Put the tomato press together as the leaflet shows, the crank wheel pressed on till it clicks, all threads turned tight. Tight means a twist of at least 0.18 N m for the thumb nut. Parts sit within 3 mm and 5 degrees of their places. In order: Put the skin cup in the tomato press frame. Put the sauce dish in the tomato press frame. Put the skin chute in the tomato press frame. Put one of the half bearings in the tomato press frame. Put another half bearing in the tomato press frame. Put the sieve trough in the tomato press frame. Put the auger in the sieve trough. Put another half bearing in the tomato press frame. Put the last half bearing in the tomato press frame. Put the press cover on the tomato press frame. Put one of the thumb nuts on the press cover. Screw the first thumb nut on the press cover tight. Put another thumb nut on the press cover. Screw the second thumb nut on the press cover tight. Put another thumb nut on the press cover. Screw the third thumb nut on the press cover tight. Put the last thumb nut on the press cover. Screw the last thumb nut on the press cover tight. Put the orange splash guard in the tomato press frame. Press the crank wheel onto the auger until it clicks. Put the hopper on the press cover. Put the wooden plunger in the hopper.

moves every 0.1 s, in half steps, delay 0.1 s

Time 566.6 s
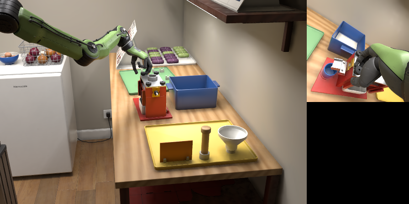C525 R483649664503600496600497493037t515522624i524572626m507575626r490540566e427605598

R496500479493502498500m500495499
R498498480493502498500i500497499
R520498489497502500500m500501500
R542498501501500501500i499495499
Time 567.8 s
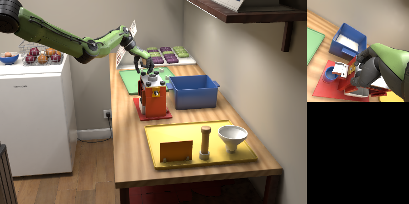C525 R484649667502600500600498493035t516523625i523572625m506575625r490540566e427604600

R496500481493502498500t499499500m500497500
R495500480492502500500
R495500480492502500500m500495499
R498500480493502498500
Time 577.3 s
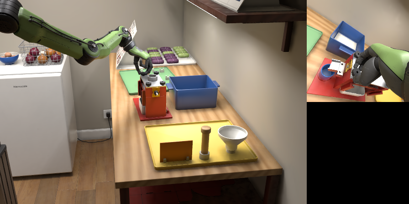C525 R486649663502600500599498485018t512530624i524562625m506563625r490542557e428604600

R500500497517534501500r500501499
R500498497517534501500
R500500497516534502500
R501500499514532500500
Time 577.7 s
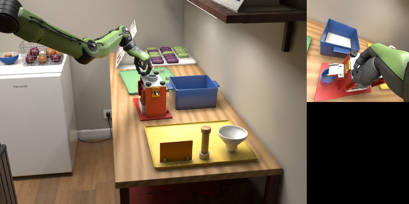C525 R486649663503599510593501464017t511530624i524562625m506563625r490542556e427603601

R500498500510522502500t511526490r500501500
hold
hold
R500500500500500500500t510520494i499493498m499489496
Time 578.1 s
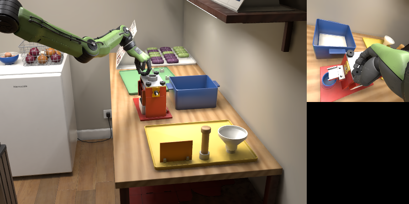C525 R486649663504599515588504453017t510530624i524562625m506563625r490543556e427603602

Rt504507499i499498500m500496499
Rt500499500i500501500m500501500
Rt500498500i500502500m500502500
Rt500497500i500503500m500504500
R499500501t501497500i500504500m500505500
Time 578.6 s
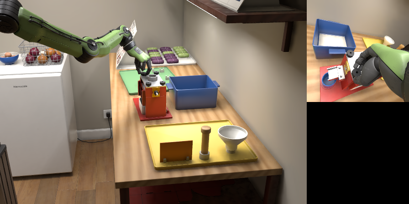C525 R486649663504599515588504453022t509527624i524563625m506564625r490543556e427603602

Rt503493500i500507500m500507500r500498504
Rt504495500i500506500r500497506
Rt504497500r500497507
Ri500502500r500499506
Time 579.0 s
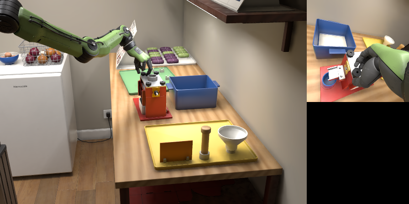C525 R486649663504599515588504453035t513521624i524571625m506572625r490540562e427603602

R500500500500498500500t502500500r500500504
R499498501494486500500
R499498501489472500500r500500501
R500498503484466498500
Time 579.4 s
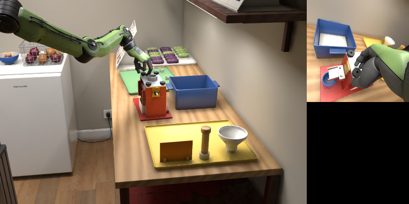C525 R486649663503599512591502458035t515521624i524571625m506572625r490540565e427603601

R500500503484466498500
R500500503484466498500
R499500501483468499500
R499500501483468499500
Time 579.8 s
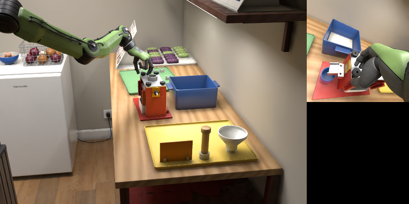C525 R486649663502600500599498485035t515521624i524571625m506572625r490540566e428604599

R500500503484468498500
R498500504483466497500
R497498503483466497500
R499500501483468497500
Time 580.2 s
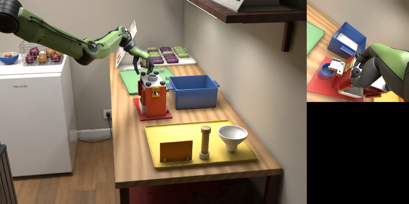C525 R486649663505599489600496507035t515521624i524571625m506572625r490540566e428605598

R499500501485470495500
R499500501490480498500
R499500501
R499500501500500500500
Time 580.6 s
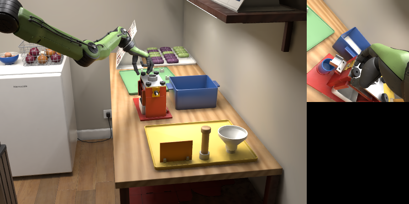C525 R486649663509598481597496525035t515521624i524571625m506572625r490540566e428605597

hold
Rt500504500i500497500m500497500
Ri500496500m500496500
Rt500504500i500496500
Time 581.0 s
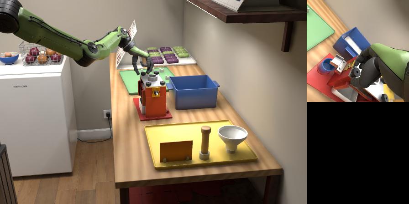C525 R486649663509598482597495524031t515524624i524569625m506570625r490540566e428605597

Rt500503500i500496500m500496500
Rt500503500i500496500m500496500
Rt500503500i500496500m500496500
Rt500503500i500496500m500496500
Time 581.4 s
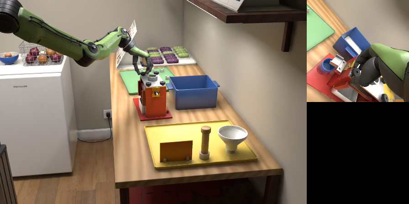C525 R486649663509598482597495524022t515527624i524564625m506565625r490540566e428605597

Rt500499500i500496500m500496500
Rt500501500i500499500m501500500
Rt501511497i499496498m500496498r500500499
Rt502521494i498492497m500492496r500500497
Rt503527491i498488496m499488495
R500498500500502500500t502525491r500500497
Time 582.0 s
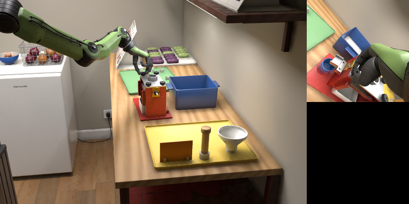C525 R486649663509598482597495524019t516529624i523563625m506564625r490540564e428605597

R501498499507512502500t502525491i498487496m499487495r500500497
R501498499514526503500
R503498497517532503500r500500497
R502498496517534503500r500501497
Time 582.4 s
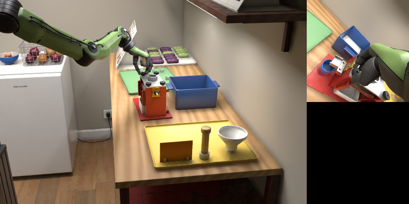C525 R486649664506599487599496512017t514530624i523561625m506563625r490540560e428604598

R502498496517534503500
R500498494517534503500
R500498494517534501500t508526491i499491497r500501498
R499500496517534501500
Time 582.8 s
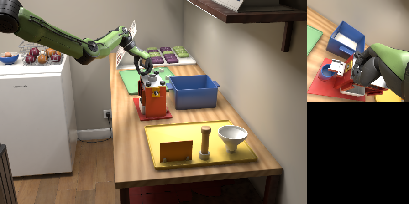C525 R486649664502600499599498488017t510530624i523560625m506564625r490541558e428604600

R499500496516534502500t511526490
R499498496516534502500
R500498497516534502500t512525491i497491496m500486494r500501499
R500498497514532500500
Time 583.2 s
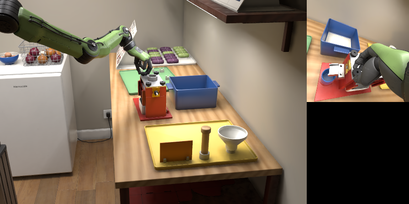C525 R486649664503599511592502461016t509531623i525560625m506564625r490542556e427603601

R500498497508522500500t514525491i497490496
hold
hold
R499498499500502500500t512519494i498493497m499489496
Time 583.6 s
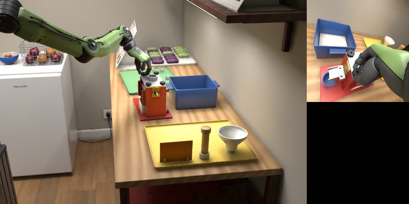C525 R486649663504599515588504453016t509531624i525560625m506564625r490543555e427603602

Rt504507499i499497499m500496499
Rt500499500i500501500m500501500
Rt500498500i500502500m500502500
Rt501497500i500504500m500503500
Rt501496500i500504500m500504500
R500500500t503492500i500509500m500507500r500498505
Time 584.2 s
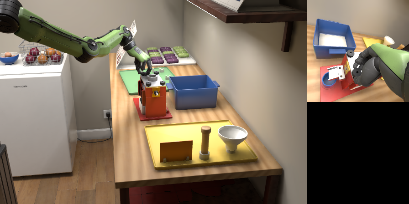C525 R486649663504599515588504453023t509527624i525563625m506567625r490543555e427603602

Rt504494500i499509500m500504500r500499505
Rt504497500i499506500r500499505
Rt503500500r500499506
R499500501500498500500
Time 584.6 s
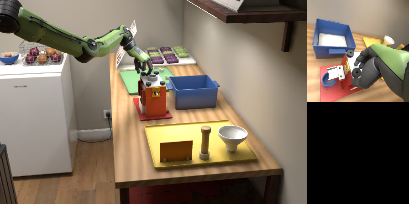C525 R486649663504599515588504453035t513522624i524572625m506572625r490541561e427602602

R499498501494486500500r500499504
R499498501487474498500t501500500
R499500501484466498500r500500501
R500500503484466498500
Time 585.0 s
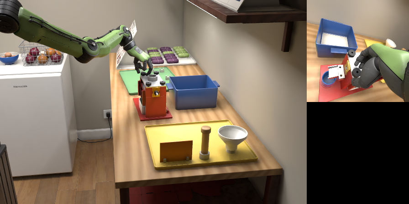C525 R486649663502600509593501464035t514522624i524572625m506572625r490540565e427603600

R500500503484466498500
R500500503483466499500
R500500503483468499500
R500498503484468498500
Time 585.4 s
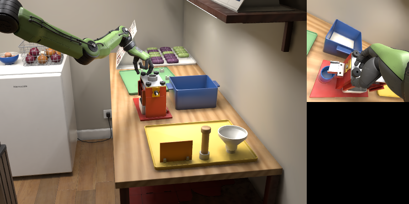C525 R486649663502600498599498488035t515522624i524572625m506572625r490540566e428604599

R497498503483468497500
R497500503483466497500
R499500501483468497500
R499500501485470495500
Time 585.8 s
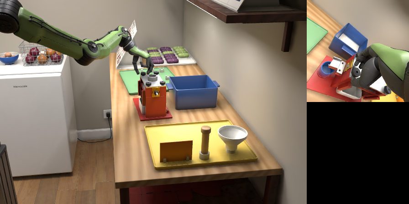C525 R486649663507599485599496516035t515522624i524572625m506572625r490540566e428605598

R499500501492480497500
R499500501
hold
hold
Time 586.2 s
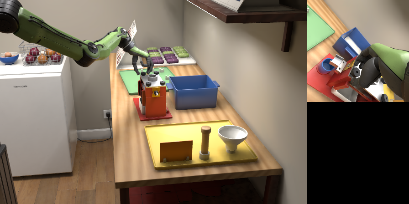C525 R486649663510598482597495524035t515522624i524572625m506572625r490540566e428605597

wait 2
Rt500504500i499496500m500496500
hold
Rm500496500
Rt500503500i500496500m500496500
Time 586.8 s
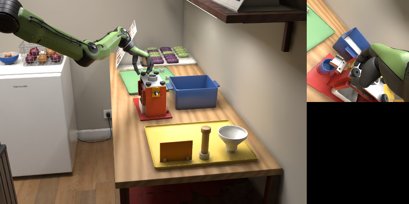C525 R486649663510598482597495524028t515525624i524568625m506568625r490540566e428605597

Rm500496500
Rt500503500i500497500m500496500
Ri500497500m500496500
Rt500498500i500497500m500501500
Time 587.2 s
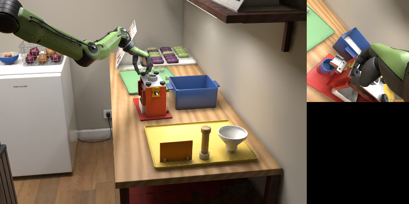C525 R486649664510598482597495524022t515527624i524564625m506564625r490540566e428605597

Ri500497500m500501500
Rt500501500i500501500m500499500
Rt501511498i499497499m500494498r500500499
Rt502522494i499492497m500489496r500500497
Rt502519494
R500500500500500500500t502518495i499492498r500500497
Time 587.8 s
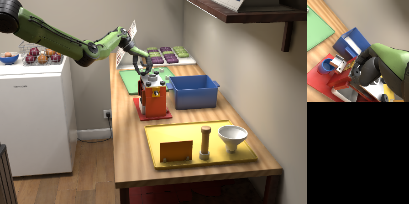C525 R486649663510598482597495524019t515529624i524563625m507563625r490540563e428605597

R500500500504508502500m499490496r500500497
R500498500510520505500t502518494
R501500499514528503500t502519494i499491497r500500497
R500500497517532503500t503521493m499489496r500501497
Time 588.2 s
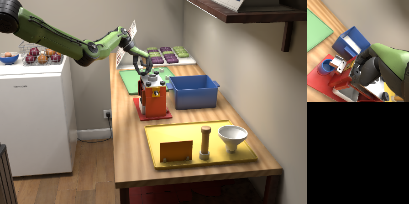C525 R486649664506599486599496515019t514529624i524562625m506563625r490540561e428605598

R502498496517534503500t504523492i498491497m499488495
R502500496517534503500t505525491i498490496m499486494r500501498
R500500494516534502500t506526491i498490497m500485494r500501498
R500498494517534501500t508526491
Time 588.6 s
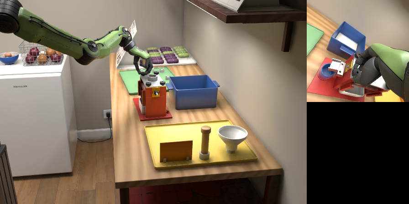C525 R486649664502600497600497491017t511529623i523560624m506563625r490542557e428604599

R499500496517534501500t509526491r500501499
R499500496516534502500
R497500494516536502500t511526491m498484494
R497500494516536502500
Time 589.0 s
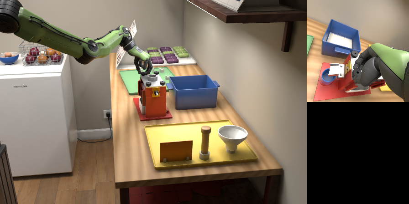C525 R486649664502600509595501467017t509530623i524559624m508564625r490543556e427603601

R497500494511528500500t513526490m498483493
hold
R497502497501506501500t514527490i498493497m498483493
hold
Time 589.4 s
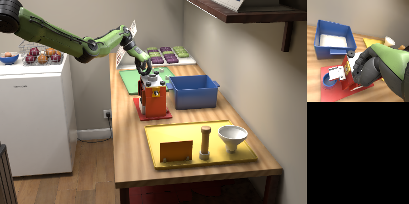C525 R486649664504599515589503454017t510530624i524558624m508564625r490543556e427603601

hold
Rt507514497i499496499m499491497
Rt499500500i501500500m501500500
Rt499499500i500501500m500501500
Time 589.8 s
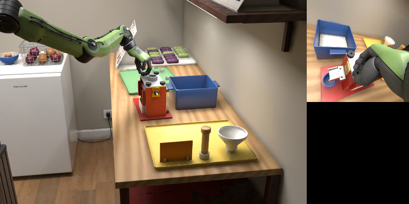C525 R486648663504599515588504453019t510528624i524559625m508565626r490543556e427603602

Rt500498500i500503500m500502500
Rt500497500i499504500m500503500
Rt502493500i500510500m500507500r500499502
Rt504494500i500511500m499506500r500499505
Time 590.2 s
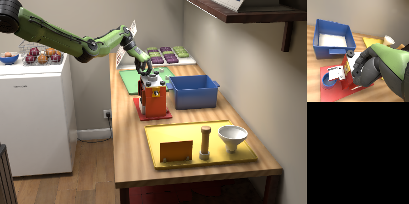C525 R486649663504599515588504453027t510525624i524564625m508569626r490542556e427603602

Rt504496500r500497506
Ri500503501m499501500r500498506
Rt502501501r500499505
Rm499499500
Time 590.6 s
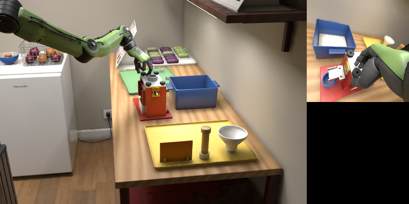C525 R486649663504599515588504453036t514521624i524572625m507573626r490540564e427603602

Rt501501500
R500494500r500500501
R500486500
R500478500
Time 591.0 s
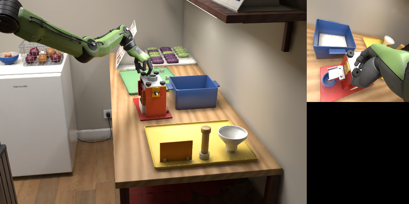C525 R486648663504599515588504453035t515522624i524572626m506572626r490540566e427602602

R499474499
R499478499499500499500
hold
hold
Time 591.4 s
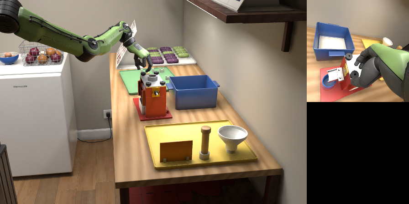C525 R486644663504599515588503453035t515522624i524572626m506572626r490540566e428601602

hold
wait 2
R500480500t501502500i500498500m500498500
R499458501t501511498i499493499m500494498r500500499
R499440501t501504499i500497499m500498499r500501500
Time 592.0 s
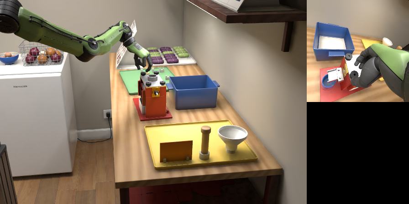C525 R486640663505599514588503453030t515525624i524569626m506570625r490540566e429600602

R499438499t501512497i499493498m500494498r500501498
R499458499t499496501i500502500m500502501r500500501
R500484500
R500498500
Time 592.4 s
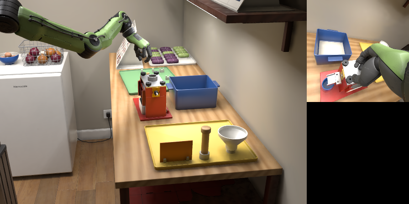C525 R486631663505599514588503453025t515528624i523567625m506568625r490540566e430598602

hold
hold
hold
B500500497
B500500487
